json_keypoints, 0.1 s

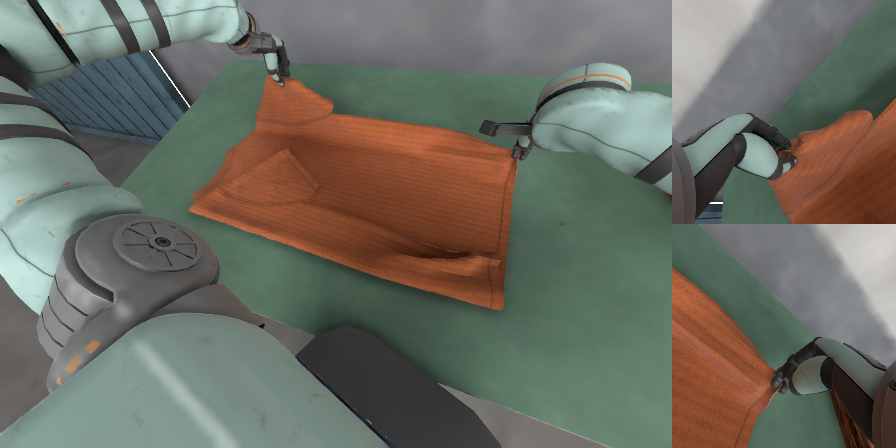R 616 32 75, 6 1 -100, 99 9 6, 0, tips 12 54 95, 17 34 100, 4 35 100. L 511 521 147, 0 1 -100, -94 -33 0, 1, tips 14 -35 102, 18 -48 104, 4 -49 104. Base. Head 38 50. Camera 166 50 466, 32 39 -86, 60 -79 -14
{"right": {"points": [609.5, 30.9, 195.1, 606.4, 31.4, 74.7, 626.3, 33.1, 75.9], "thumb": [12.1, 53.9, 95.1], "index": [16.9, 33.7, 100.1], "middle": [4.1, 35.3, 100.0]}, "left": {"points": [511.1, 520.2, 266.9, 501.2, 517.4, 146.9, 520.8, 524.4, 146.9], "thumb": [13.8, -35.1, 102.5], "index": [17.7, -48.0, 104.4], "middle": [3.6, -49.1, 104.0]}, "base": [0.0, 0.0, 0.000], "head": [0.664, 0.873]}

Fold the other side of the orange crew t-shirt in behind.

{"right": {"points": [601.7, 28.0, 199.2, 599.7, 27.9, 78.8, 620.0, 30.5, 80.2], "thumb": [17.1, 67.8, 84.5], "index": [15.9, 21.6, 92.1], "middle": [3.8, 32.0, 98.0]}, "left": {"points": [490.6, 513.9, 277.8, 480.5, 511.1, 157.8, 499.5, 517.3, 157.7], "thumb": [14.6, -45.1, 98.3], "index": [16.8, -41.0, 102.0], "middle": [3.7, -46.7, 102.9]}, "base": [0.2, 0.0, 0.000]}
